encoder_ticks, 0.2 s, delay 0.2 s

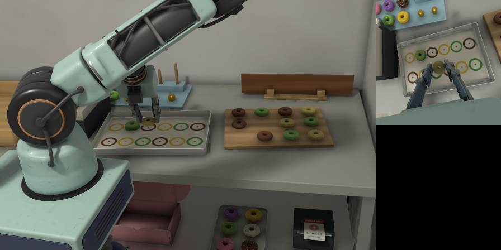R joints 66 62 75 138 -112 47 -105, 476 9 83, 46 9 -88, 18 -98 0, 38. Torso joints 386. Camera -559 -437 664, 83 27 -49, 26 -96 -8
2796,2750,2898,3618,777,2586,852,38,386

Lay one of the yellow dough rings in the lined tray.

2671,2794,2880,3648,711,2671,991,37,385
